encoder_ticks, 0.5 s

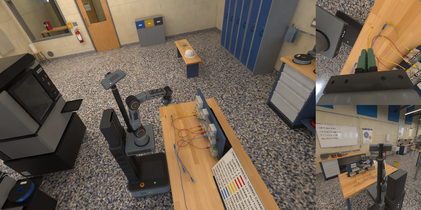R joints -26 -1 106 15 79 72, 358 197 311, -17 20 -96, 76 65 0, 3. Torso joints 470. Base. Camera 323 -980 1327, -3 76 -65, 98 -9 -15
1755,2040,3257,2219,2944,2862,3,470,0,0,2048

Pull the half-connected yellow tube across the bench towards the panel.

1685,2066,3228,2228,2863,3168,0,470,0,0,2048
